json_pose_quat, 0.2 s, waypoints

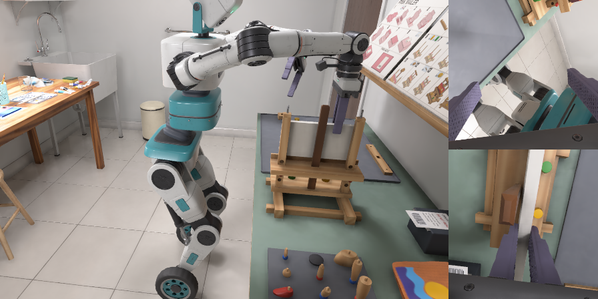R 550 -289 1015, -1 0 -100, -1 100 0, 15. L 422 130 1039, -29 -64 -71, -29 -65 71, 128. Base. Camera 299 -1248 1379, -10 89 -44, 99 12 3
{"right": {"position": [0.550, -0.289, 1.015], "rotation": [0.005, 0.005, -1.000, 0.001], "gripper": 0.015}, "left": {"position": [0.422, 0.130, 1.039], "rotation": [0.373, 0.904, -0.192, -0.081], "gripper": 0.128}, "base": [0.000, 0.000, 0.000]}

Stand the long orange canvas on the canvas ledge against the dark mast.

{"right": {"position": [0.550, -0.289, 1.009], "rotation": [0.001, 0.004, -1.000, -0.001], "gripper": 0.009}, "left": {"position": [0.422, 0.130, 1.038]}}
